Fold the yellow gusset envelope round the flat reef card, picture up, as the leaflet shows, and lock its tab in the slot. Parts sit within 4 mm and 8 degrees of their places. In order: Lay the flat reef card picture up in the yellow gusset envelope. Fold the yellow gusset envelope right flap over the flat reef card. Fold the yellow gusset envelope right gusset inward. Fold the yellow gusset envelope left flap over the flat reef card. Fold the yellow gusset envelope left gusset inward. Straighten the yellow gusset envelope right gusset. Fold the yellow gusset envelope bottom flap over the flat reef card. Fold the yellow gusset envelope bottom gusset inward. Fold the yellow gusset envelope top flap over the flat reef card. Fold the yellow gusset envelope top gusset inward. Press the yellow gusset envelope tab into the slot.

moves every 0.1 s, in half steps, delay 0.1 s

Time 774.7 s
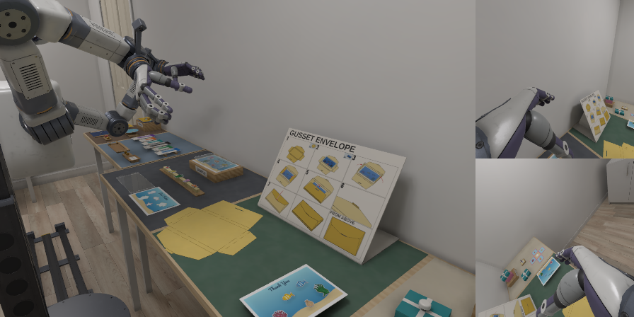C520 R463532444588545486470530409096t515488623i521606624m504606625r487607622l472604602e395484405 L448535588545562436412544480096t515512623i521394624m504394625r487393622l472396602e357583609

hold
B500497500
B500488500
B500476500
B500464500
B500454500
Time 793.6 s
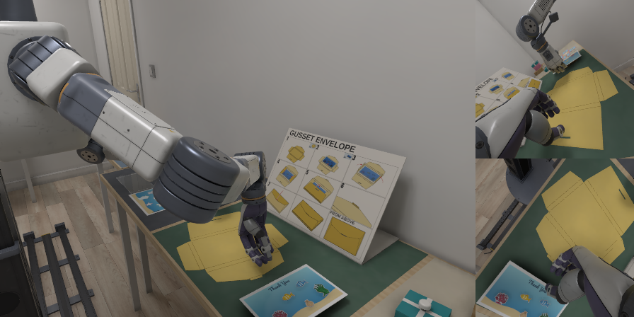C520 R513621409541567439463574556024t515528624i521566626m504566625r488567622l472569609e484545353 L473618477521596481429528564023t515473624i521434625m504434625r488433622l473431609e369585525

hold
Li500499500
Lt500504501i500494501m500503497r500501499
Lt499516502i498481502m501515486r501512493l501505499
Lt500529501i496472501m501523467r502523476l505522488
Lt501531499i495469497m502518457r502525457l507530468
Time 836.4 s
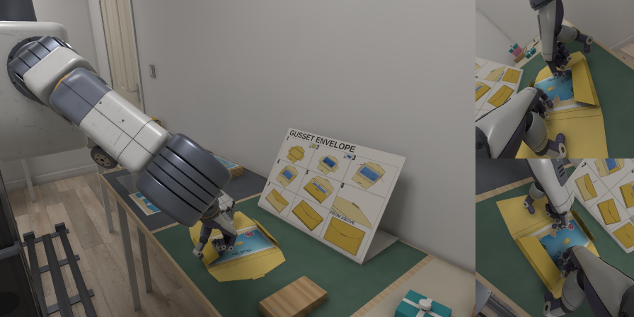C520 R479633427476594477569533565037t515511614i514583614m506544575r491540566l479539560e481543347 L483636464504600497426505567037t515489613i515417614m506456574r490460566l479461560e388585510

R490502495
R492500494 Lt499500500
R496496495
R496492498
R496494498
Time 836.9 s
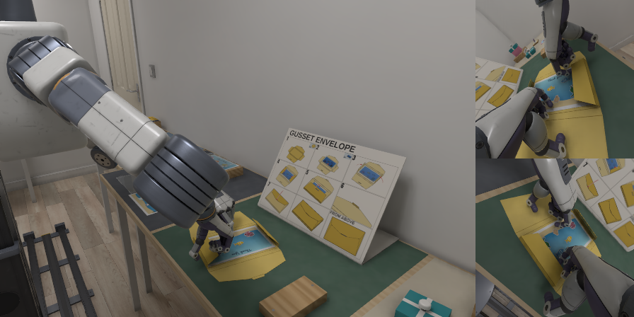C520 R477633426476594477569533565037t515511614i515583614m506544575r491540566l479539560e481543346 L483636464504600497426505567037t515489613i515417614m506456574r490460566l479461560e388585510

R495498497
R492502496
R490506495
R488508495 Li502500501
R488506495
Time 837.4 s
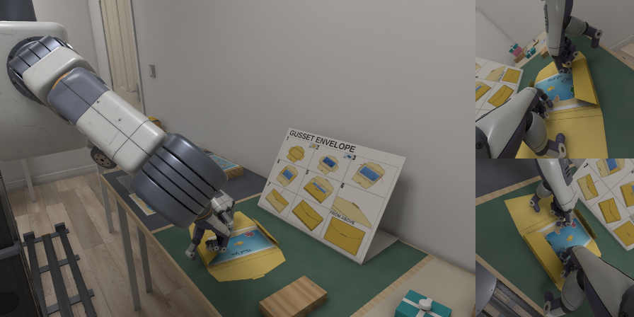C520 R474632425476594477569533565037t515511614i515583614m506544575r491540566l479539560e480543345 L483636464504600497426505567037t515489613i515417614m506456574r490460566l479461560e388585510

R492504496
hold
hold
Li501501502
hold
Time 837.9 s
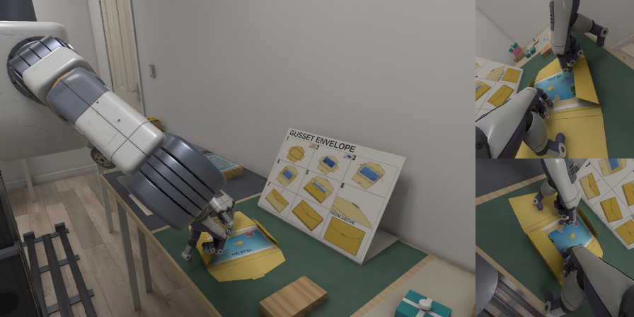C520 R472633424476594477569533565037t515511614i515583614m506544575r491540566l479539560e480543345 L483636464504600497426504567037t515489613i515417614m506456574r490460566l479461560e388585510

Ri499500500
R502502493
R499502480
R498502473 Lt498500500
R497500471
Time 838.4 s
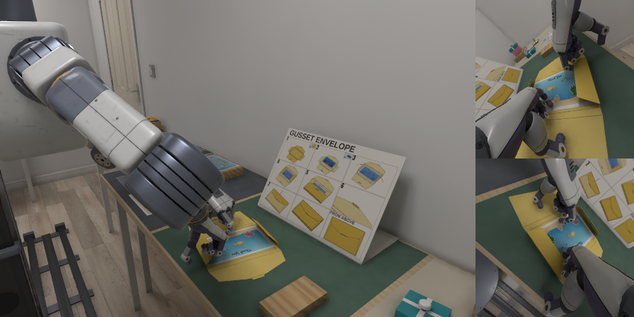C520 R472633422476594477569533565038t515511614i514584614m506544575r491540566l479539560e479542343 L483636464504600497426504567037t515489613i515417614m506456574r490460566l479461560e388585510

R496500477
R496502485
R495502491
R496502495i501500500 Li500501503
R499500498
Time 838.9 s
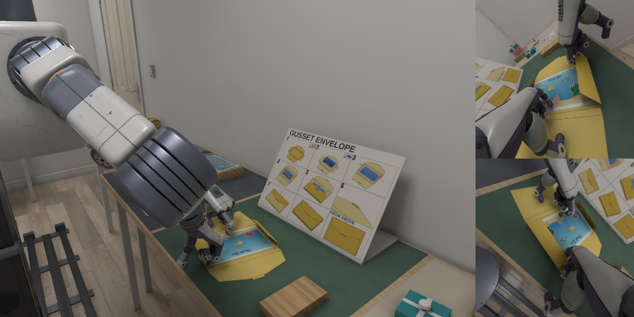C520 R470633417476594477569533565038t515511614i514583614m506544575r491540566l479539560e478539340 L483636464504600497426505567037t514489613i515417614m506456574r490460566l479461560e388585510

R500500500
Ri500499500 Lt501500500
Li501500502
hold
R504502502i500499500 Lt501500500
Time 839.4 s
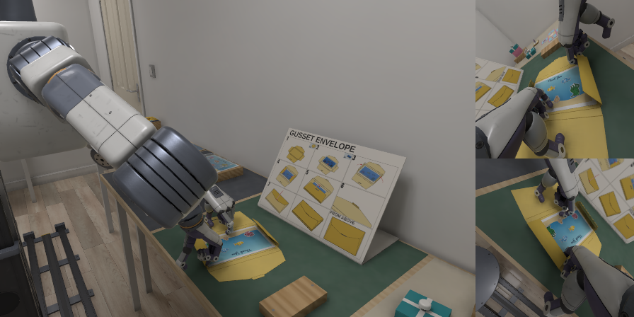C520 R470633417476594477569533565038t515511614i515583614m506544575r491540566l479539560e478539340 L483636464504600497426505567037t514489613i515418614m506456574r490460566l479461560e388585510

R511504504
R516504507
R518502511 Lt501500501
R512502511 Li501500502
R507502505
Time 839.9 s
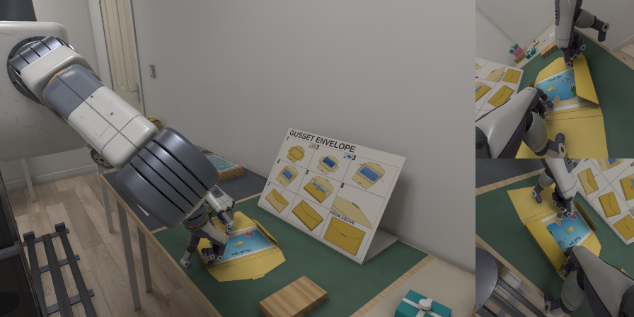C520 R473633419476594477569533565037t515511614i515582614m506544575r491540566l479539560e478540341 L483636464504600497426505567036t515489613i515418614m506456574r490460566l479461560e388585510

Li501499502
Ri500501500
Lt501501500
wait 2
Li501499501
Lt501502500
hold
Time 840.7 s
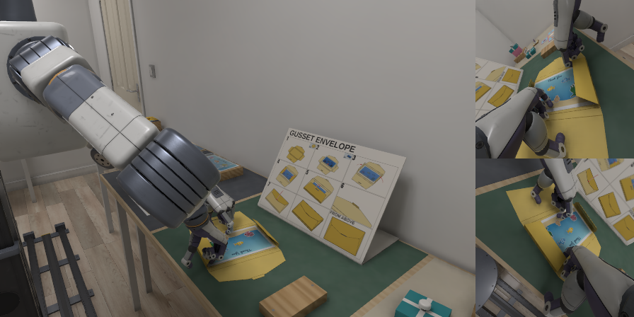C520 R473633419476594477569533565037t515511614i515583614m506544575r491540566l479539560e478540341 L483636464504600497426505567037t515489613i515417614m506456574r490460566l479461560e388585510

hold
R495500494 Li501500502
R487500490 Lt502502501
R484500490 Lt501502501
R486500493
R492500494 Lt501502501
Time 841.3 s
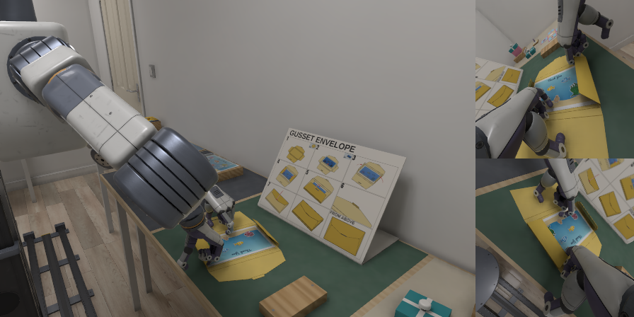C520 R470633417476594477569533565038t515511614i515583614m506544575r491540566l479539560e478539340 L483636464504600497426505567037t515489613i515417614m506456574r490460566l479461560e388585510

R495500497
Ri500498500 Li500499503
R499502498
hold
Ri501496500 Lt501502501
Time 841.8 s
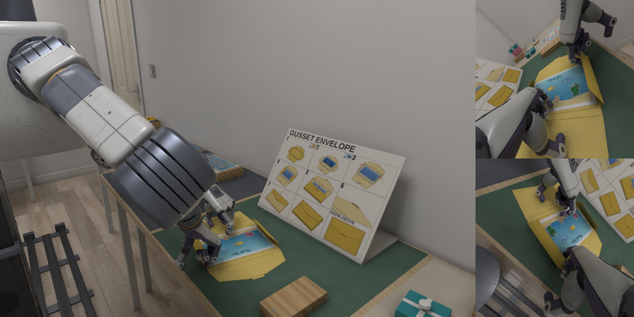C520 R469633417476594477569533565038t515511614i514585614m506544575r491540566l479539560e477539339 L483636464504600497426505567037t515489613i515418614m506456574r490460566l479461560e388585510

hold
hold
hold
L493522504
Li500499502
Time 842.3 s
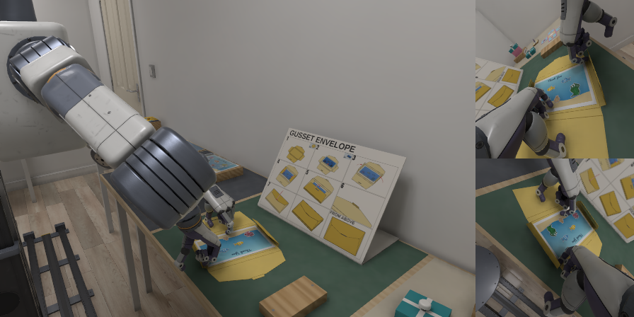C520 R469633416476594477569533565037t515511614i515582614m506544575r491540566l479539560e477539339 L483636464504600497426505567037t515489613i515418614m506456574r490460566l479461560e388585510

hold
R508502504
R516502507 Li500498501
R520502512i500501500
R520502512 Li501498501
R513502510
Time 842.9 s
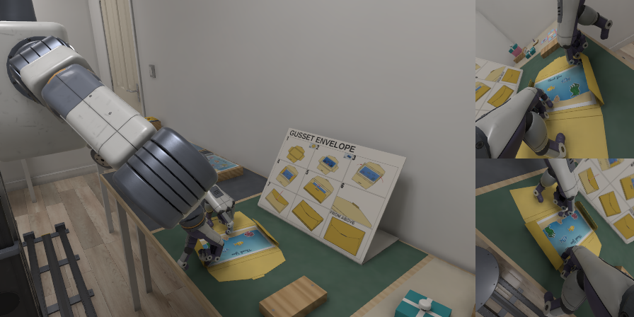C520 R471633418476594477569533565037t515511614i515581614m506544575r491540566l479539560e478539340 L483636464504600497426505568037t515489613i515417614m506456574r490460566l479461560e388585510

hold
Ri500501500
Lt501503500
R503500500502500499500
R508502504509504489500
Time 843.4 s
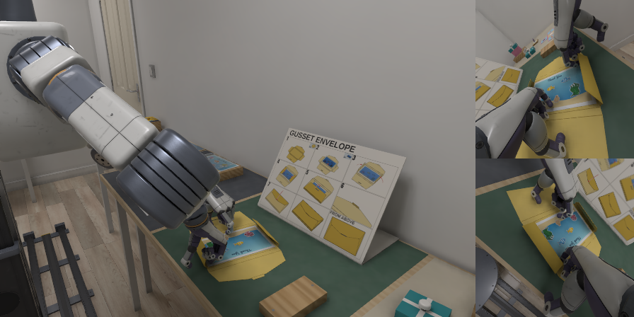C520 R473633419476594477569533565037t515511614i515583614m506544575r491540566l479539560e478540341 L483636464503600498426504567037t515489613i515417614m506456574r490460566l479461560e388584510

R513502510522508476500 Li500499502
R513500512530512467500
R512500514533516459500e478518487
R510498515533516459500 Lt500502501
R507498515532514460500
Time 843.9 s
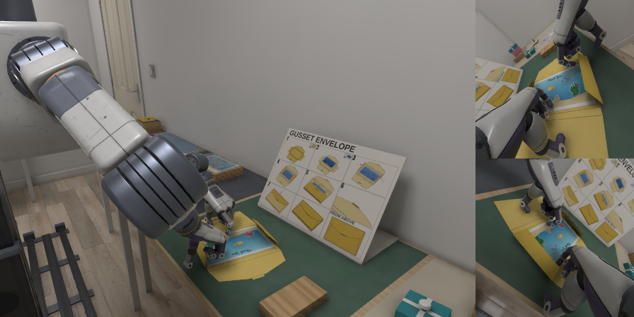C520 R476634422497600497578504562038t515511614i515583614m506544575r491540566l479539560e474542338 L483636464504600497426505568037t515489613i515417614m506456574r490460566l479461560e388585510

R506498510526514462500 Li500499503
R505498509523514465500
R509498511515510477500
R516502510507504489500 Li501499502
R521504509 Lt500501500
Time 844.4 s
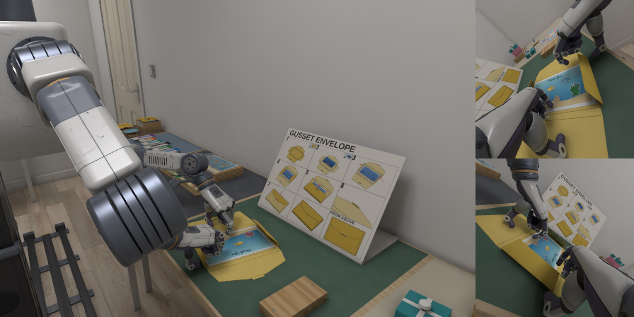C520 R479632425528594517580467550038t515511614i515583614m506544575r491540566l479539560e468551338 L483636464504600497426505568037t515490613i515417614m506456574r490460566l479461560e388585510

R516504507
hold
R504502502
Rt500500499
hold
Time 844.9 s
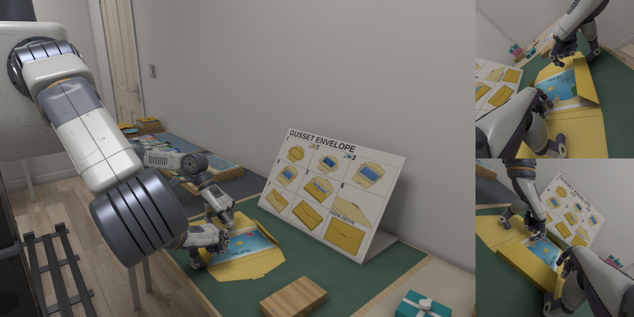C520 R481633427529594518580466549038t515511614i515583614m506544575r491540566l479539560e468552339 L483636464504600497426505567037t515490613i515417614m506456574r490460566l479461560e388585510

Lt500501500
Lt500501500
R506500500 Lt499500500
R507500502 Lt500499500
R507502502
Li501499501
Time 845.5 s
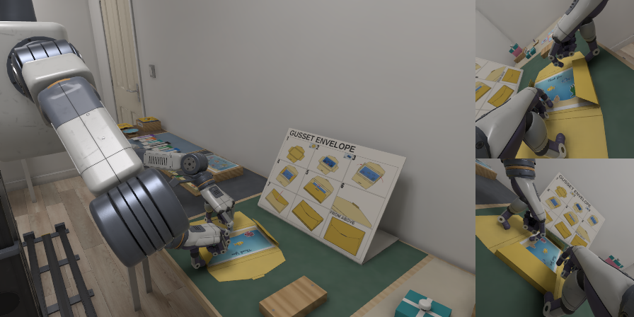C520 R482633427529594518580466549038t515511613i515583614m506544575r491540566l479539560e468552339 L483636464504600497426505567037t515489613i515417614m506456574r490460566l479461560e388585510

Rt500500501
hold
hold
R504502502
R504500499498496501500t500501500 Lt500501500i501500502
R507496486498484504500t499501500
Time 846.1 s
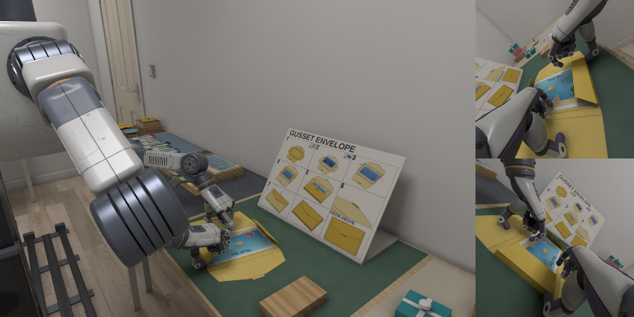C520 R482633427529594518580466549038t515510614i515583614m506544575r491540566l479539560e469552339 L483637464504600497426505567037t515488613i515416614m506456574r490460566l479461560e388585510

R509492474495470507500
R518494475491454511500
R528498487488444513500 Li500500503
R537500497486438514500t501500500
R538500502485440513500
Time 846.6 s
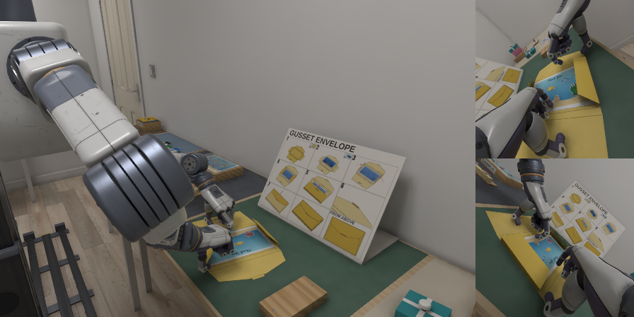C520 R485632423517597519563475574037t514511614i515583614m506544575r491540566l479539560e472538333 L483636464504600497426505567037t515489612i515417614m506456574r490460566l479461560e388585510

R531500505488454508500
R522500508491466505500
R515502508494472505500
R516504510493474504500
R516506510493474504500
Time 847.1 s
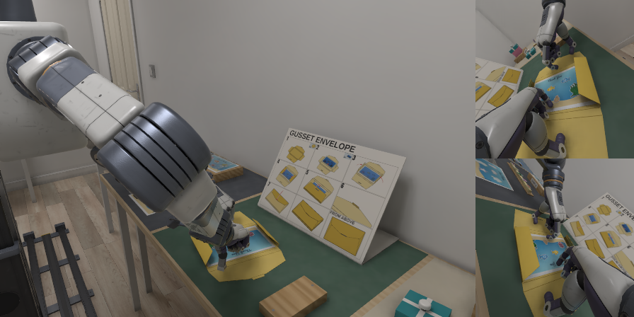C520 R491632424504599513530487594038t515511614i515583614m506544575r491540566l479539560e477531336 L483636464504600497426505567037t515489613i515417614m506456574r490460566l479461560e388585510

R519508510494474502500
R522510510493472501500
R522512510490472501500
R525512511490472501500
R522516510490474501500
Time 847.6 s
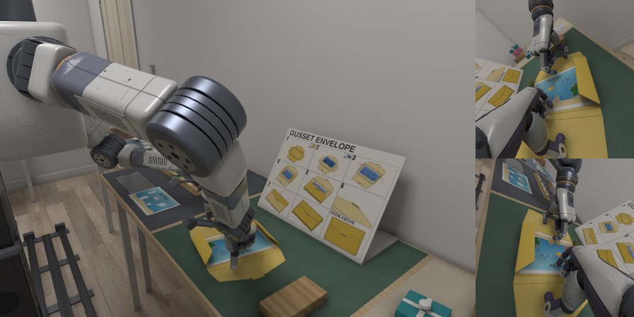C520 R496634426501600507506493600038t515511614i515583614m506544575r491540566l479539560e489524348 L483636464504600497426505567037t515489613i515417614m506456574r490460566l479461560e388585510

R515522508493482501500
R505528503 Li501499502
R502524499 Lt500500501
hold
Li501501502
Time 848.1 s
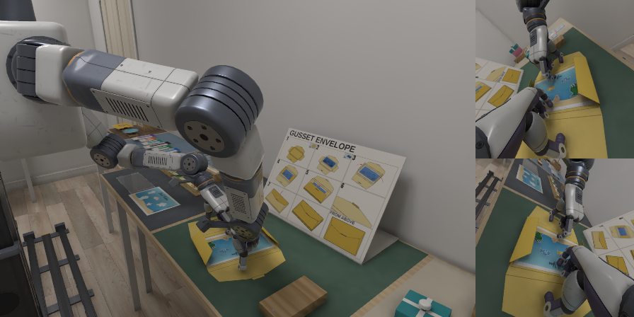C520 R499637428500600503493497600037t515511613i515582613m506544575r491540566l479539560e494523357 L482636464504600497426505567038t515489613i515416614m506456574r490460566l479461560e388585510

R500518497i499501502
Ri499501503
L494514502
Ri500502503 L494504502i502501501
Ri500503503 L497496503i502502501
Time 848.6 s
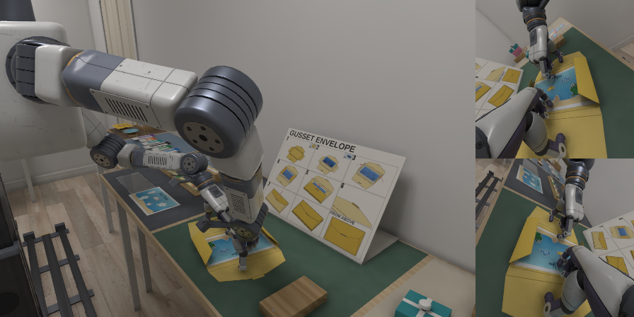C520 R498637428500600503493497600037t515510613i515581613m506544575r491540566l479539560e494523357 L482636464504600497426505567038t515489613i514416615m506456574r490460566l479461560e388585510

L500488503
L499478517497498497500i500502500
Rt500501501i499504504 L494476534491496489500i499500499
Rt500502501 L489480549486494486500
L486486554482494481500i499499499
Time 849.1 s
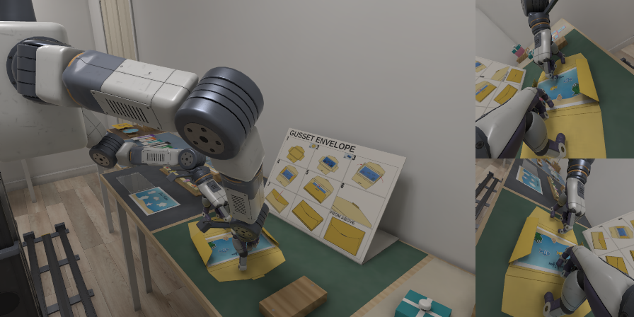C520 R499637428500600504493496600037t515510613i515581613m506544575r491540566l479539560e494523356 L481632467506600496425507566037t515489614i516418615m506456574r490460566l479461560e385585514

Ri500505503 L486496551480494480500
Rt500502500i500506503 L488506544482496479500
L490516532484498482500
Ri499506503 L494524521490498488500
Ri499507503 L499524511494498492500
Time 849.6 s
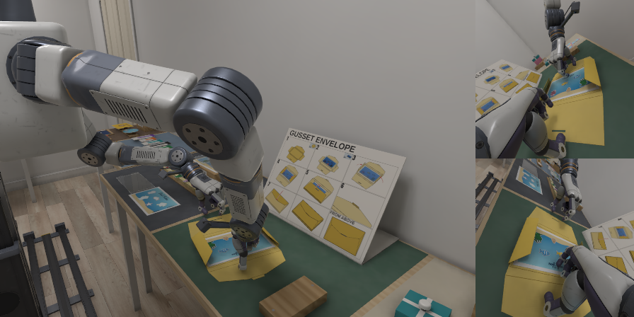C520 R499636428500600504493496600037t515511613i515581614m506544575r491540566l479539560e494523356 L477631479524595481426530560037t515489614i515417614m506456574r490460566l479461560e371587521

L501520504
L503514503
Rt500501500i499507503
hold
Ri499508503 L504506499
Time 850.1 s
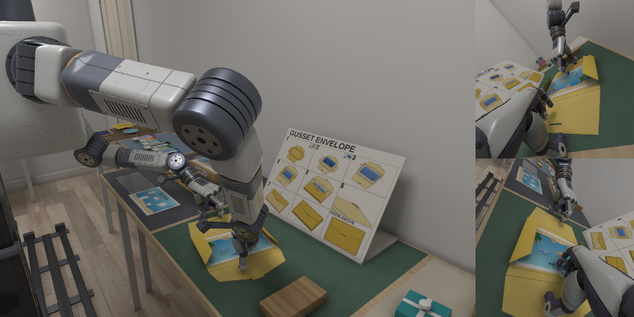C520 R498636428500600504493496600036t515511613i515582614m506544575r491540566l479539560e493524356 L477634480527594479427535559036t515488613i515417614m506456574r490460566l479461560e369587521

hold
R500522497 L505504496
L508504494
L509504489t500501500
Rt501500500i500509502 L508502491
L506500492t500501500
L508496494
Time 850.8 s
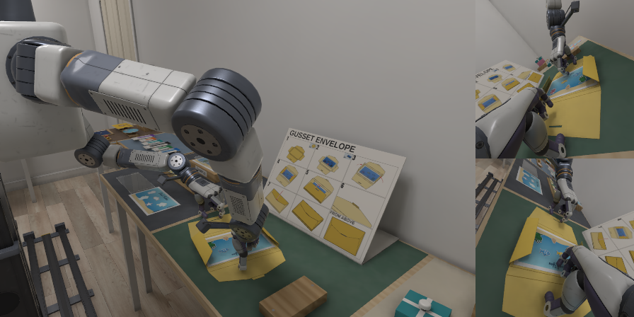C520 R498636428500600504493496600036t515511613i515582614m506544575r491540566l479539560e493524356 L477634479527594479427534559038t514490613i515417614m506456574r490460566l479461560e369587520

R500522497 L506486495
L506476495t501498500
Ri499509503 L508464491t502497500
Rt500499500 L510454487
L513448476t502496499
